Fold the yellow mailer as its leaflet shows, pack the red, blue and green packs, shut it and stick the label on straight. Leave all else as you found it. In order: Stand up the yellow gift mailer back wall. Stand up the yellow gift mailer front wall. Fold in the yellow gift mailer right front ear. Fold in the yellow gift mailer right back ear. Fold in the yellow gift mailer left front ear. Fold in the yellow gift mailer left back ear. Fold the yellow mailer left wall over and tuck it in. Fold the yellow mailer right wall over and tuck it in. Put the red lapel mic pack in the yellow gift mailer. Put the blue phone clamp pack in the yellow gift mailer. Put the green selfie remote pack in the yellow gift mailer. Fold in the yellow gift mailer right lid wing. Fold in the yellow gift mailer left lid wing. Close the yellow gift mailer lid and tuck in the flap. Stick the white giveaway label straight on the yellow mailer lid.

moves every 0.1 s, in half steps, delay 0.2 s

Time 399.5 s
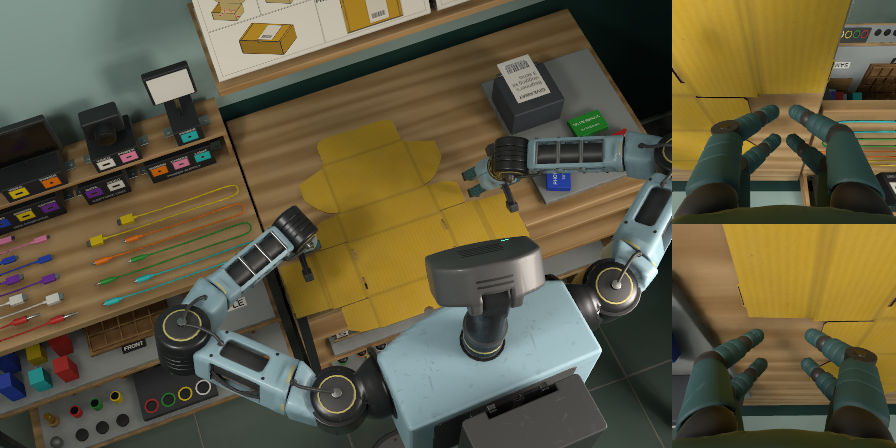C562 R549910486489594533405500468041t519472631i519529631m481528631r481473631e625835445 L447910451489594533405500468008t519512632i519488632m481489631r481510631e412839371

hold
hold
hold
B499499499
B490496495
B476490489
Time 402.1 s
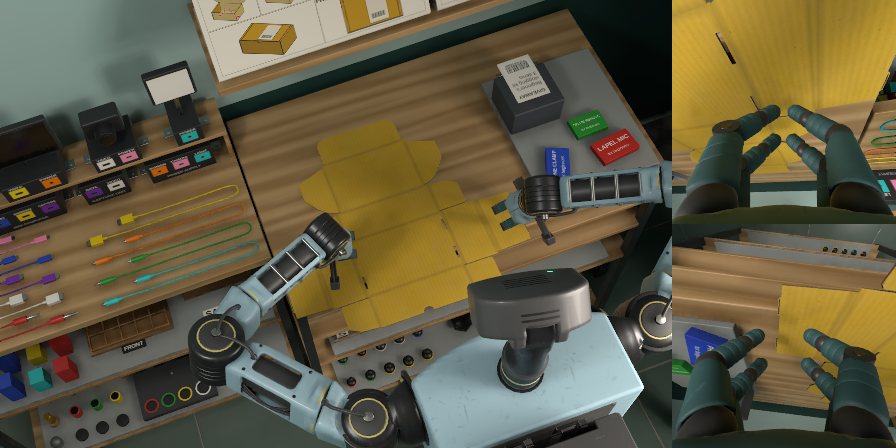C562 R562909465493592539412513454040t519472631i519528631m481528631r481473631e637832431 L468909448501594535400503496007t519511632i519489631m481489631r481510631e426838367

R432498424524436469500e406490539 L540492567508578491500
R432498424525436467500e395488534 L539494566508578491500
R433500425524434469500e394486527 L538494564508574491500
R435500424524434469500e391488520 L534498560507570492500
R435498424524434469500e383488510 L531502549508558494500
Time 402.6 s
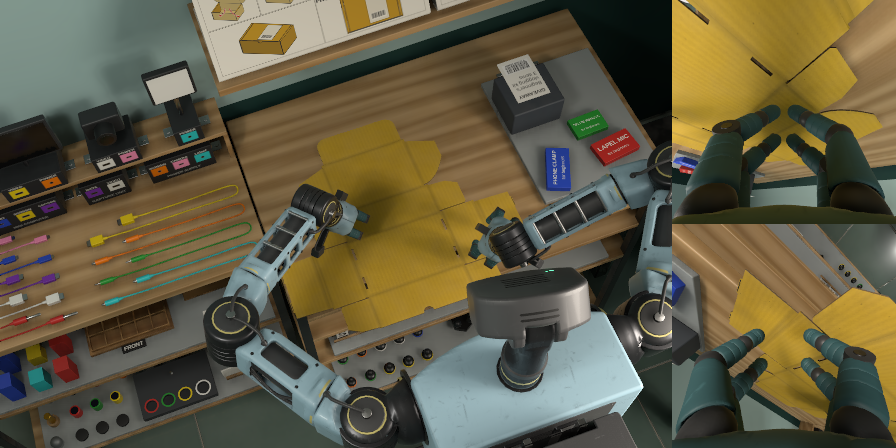C562 R547908449492585552451542424040t519472631i519528631m481528631r481473631e618831440 L477907463527591531415508553007t519511632i519489631m481489631r481510631e432841377

R435498424524436469500e379492501 L526512536506544495500
R438500424523440471500e383492493 L516522520505526496500
R443504428520444474500 L509528511503514498500
R459514428515458480500 L504532502
R472524433510474487500 L502530499501502502500
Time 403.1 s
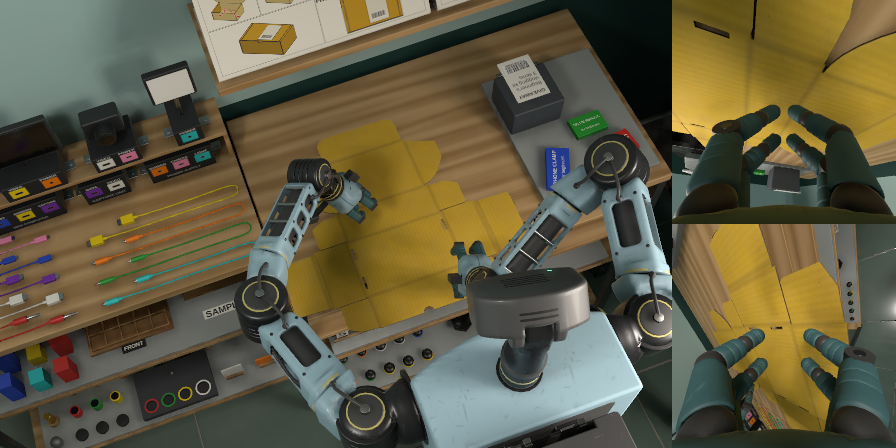C562 R532908433484577562503563422040t519472631i519528631m481528631r481473631e592829442 L483909473543588520444509582007t519511632i519489631m481489631r481510631e444847388

R486536440 L502526499
R493544455502496499500 L502522499
R497548477
R497546500 L503514498t500501500
R493532521
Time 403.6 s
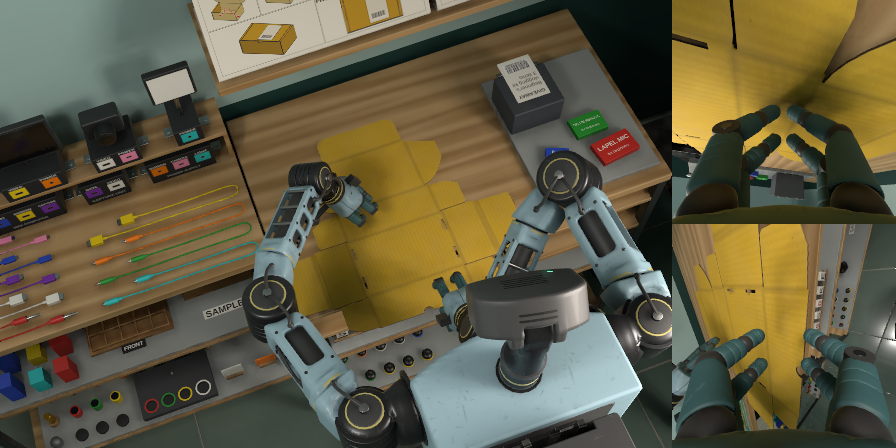C562 R525914420479574564524567430040t519472631i519528631m481528631r481473631e574834438 L483914474543588519446508584005t518510631i519489631m481489631r481510631e446850389

R491516530e507494502 Lt501502501
R489504534
R489500534 Lt502503502
R493500523 Li500501500
hold
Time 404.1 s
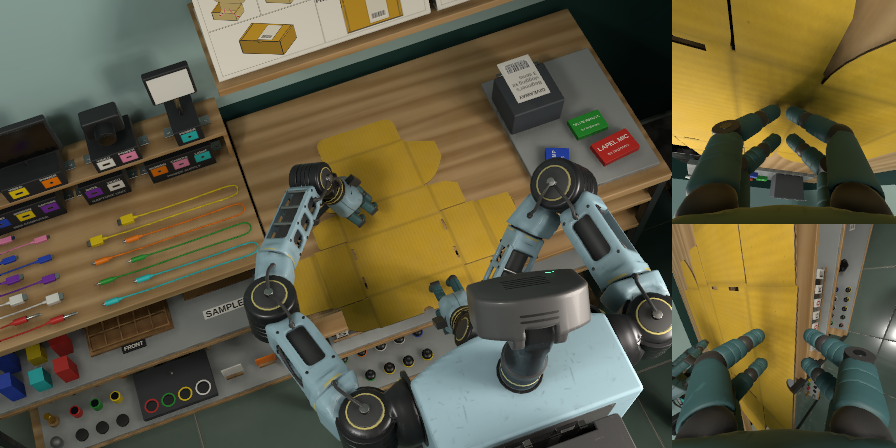C562 R523920423479574564524567430040t519472631i519528631m481528631r481473631e573837438 L483915474542588519446507584005t518509630i519489631m481489631r481510631e446850389

Lt502504502
hold
hold
R500486500 Lt502505503
R500470500
R500448500 Lt502506503
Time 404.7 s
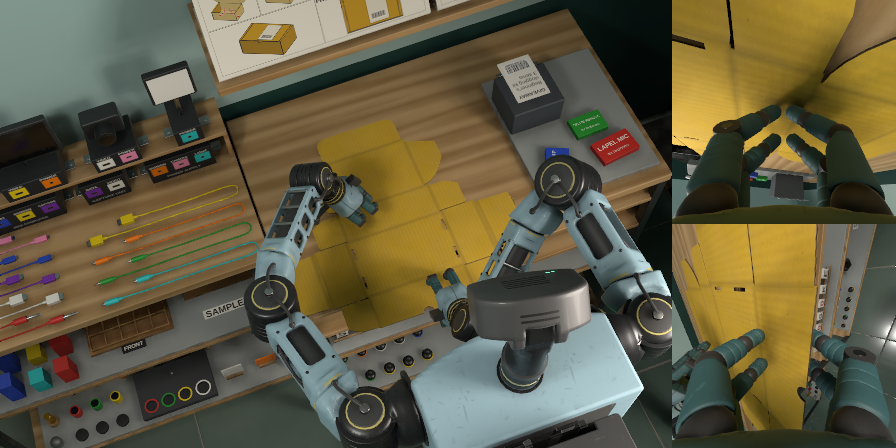C562 R522920426478574564524567430040t519472631i519528631m481528631r481473631e575836438 L483915474542588520446507584004t519509630i519489631m481489631r481510631e446850390

R498432504
R497418510
R495408517e538438500 Lt501506503
R491404525e542436498
R489404531e545440495 Lt501507503
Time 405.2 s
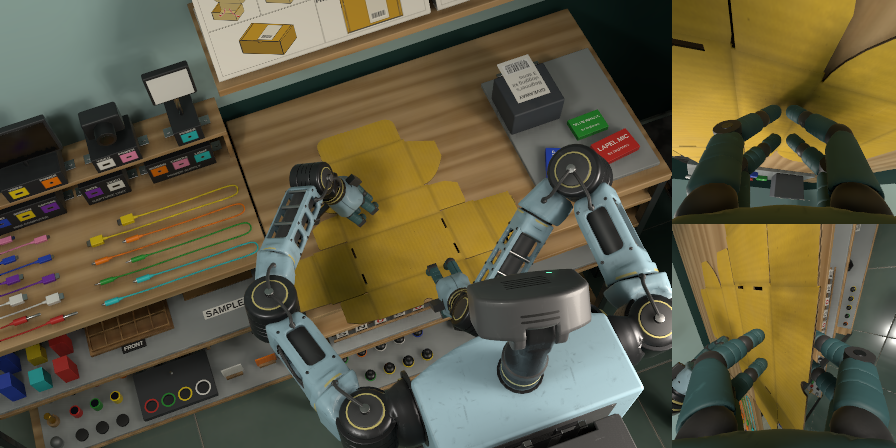C562 R522907427478574564524567430040t519472631i519528631m481528631r481473631e579829439 L483914474542588520446507584004t519510631i519489631m481489631r481510631e446850390

R487408541m500499500e550448496 Li500499500
R483412549e549456494
R479418557i500498500e546462494
R478422563i500498499m500498499 Lt501507502
R476430570
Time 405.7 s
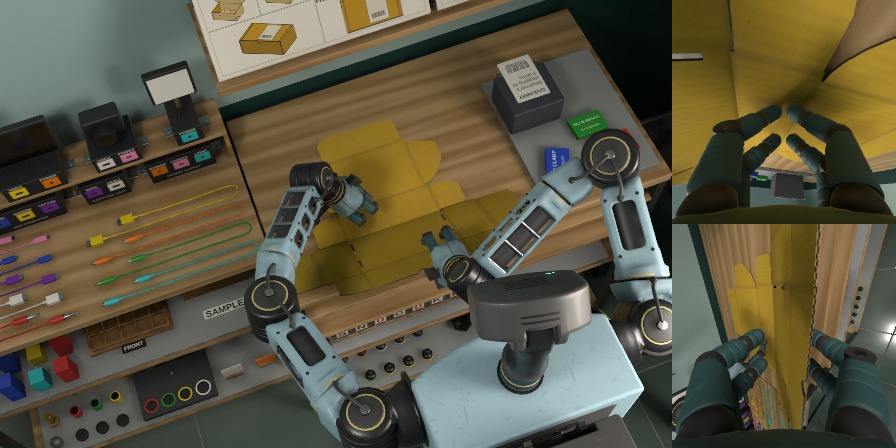C562 R520889433478574563524567430041t519472631i519529631m481529631r481473631e589817438 L483914474542589520446507584004t519510631i519490631m481489631r481510631e446850390

R475438575i500497499m500497499
R472444581 Lt501507503i500498501
R470452585m500497500
R470460588e502496499 Lt501508503i500497501
R471470586e497500500
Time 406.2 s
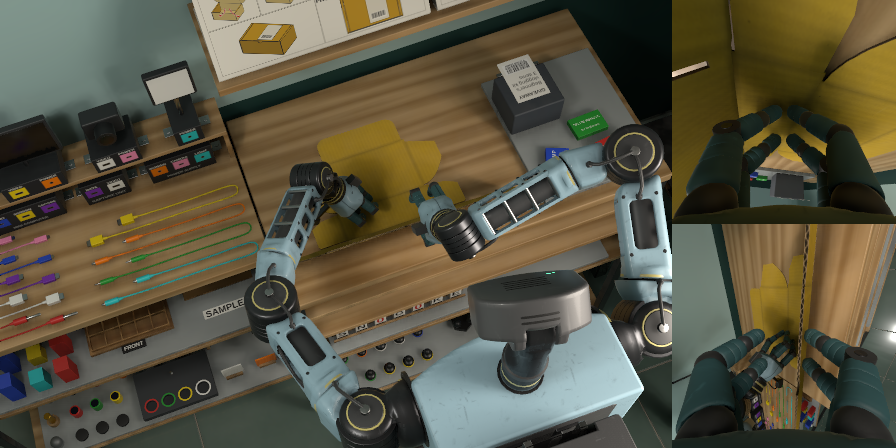C562 R514873451479574563524567430040t519472631i519528631m481528631r481473631e596812437 L483914474542589519446507584004t519510631i519490631m481489631r481510631e446850390

R480482562
Li500497501
Ri500498500
hold
Li500498501
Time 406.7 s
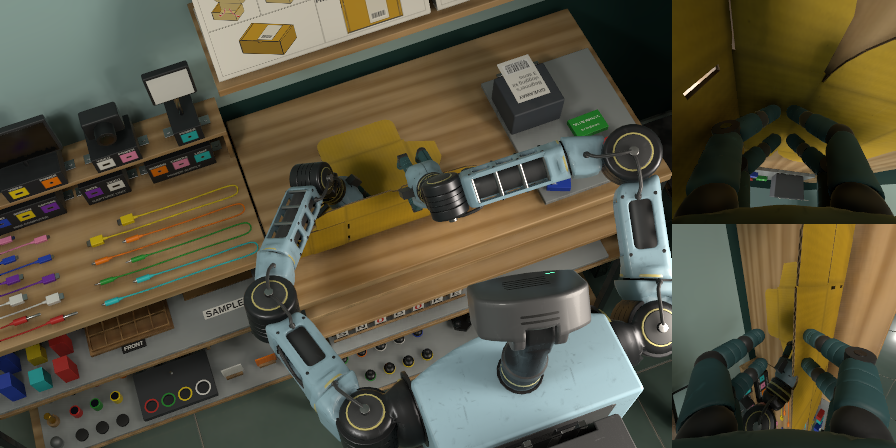C562 R509868464479574563524567430039t519472631i519528631m481528631r481473631e596812437 L483914474542589519446507584005t518510631i519489631m481489631r481510631e446850389

hold
R500500503
Lt502509504
R507512479500502500500t500511500i500500501m500499500r500511500 Li500499501
R520536438500506500500t500506499i500491498m500491498r500510498
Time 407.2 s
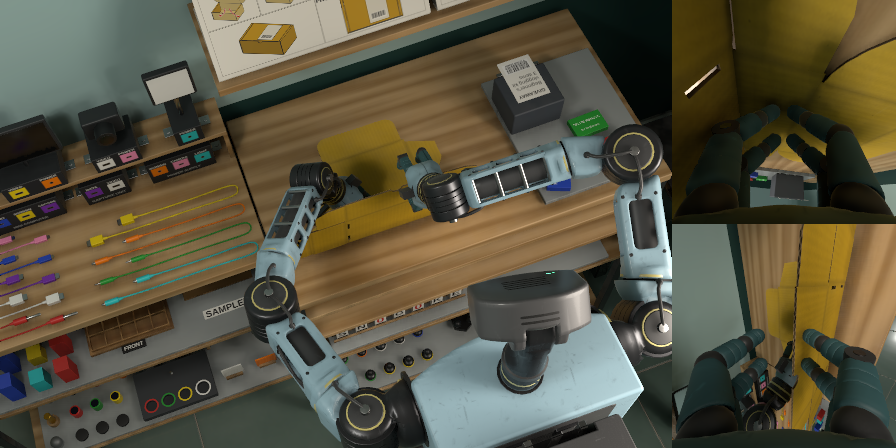C562 R509868464478574564524567430039t519472631i519527631m481527631r481473631e596812437 L483914474542589519446507584006t518510631i519488631m481489631r481510631e446850389

R531552410500506500500i500491498 Li500501500
R533554400t500504499i500488498m500488498r500508498 Li500502499
R533550406500502500500e482502499 Lt501509503
R532552411503502500500m500494499e474502500
R528558417506502501500t500504499i500494499m500493499r500505499e462508500
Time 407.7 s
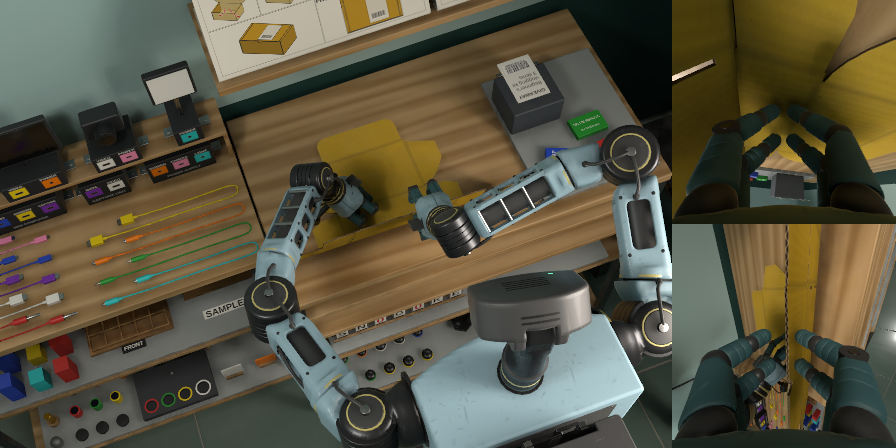C562 R514875449480574565522568430021t519481630i519518629m481518629r481484630e595813438 L483914474542589520446507584006t519511631i519488632m481489631r481510631e446850389

R528566422508500501500t500505498i500494498m500493498r500506498e449520500
R524570430510500503500t500506499i500493498m500492498r500507498 Lt501510503
R521570440510500503500t500505499i500493498m500492498r500507498
R516570449511500504500t500505499i500493498m500492498r500507498 L502508499
R515570458512500503500t500495503i500509504m500509504r500490504 L502498499
